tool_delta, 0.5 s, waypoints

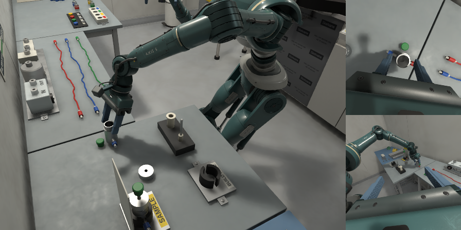R -42 343 1134, -3 17 -98, -100 -4 2, 110. L -193 580 633, -30 93 -23, -61 0 79, 58. Base. Camera 650, 1 65 76, 100 -2 0

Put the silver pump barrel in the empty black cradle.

R500500500 L497500507500500500460 B501499500
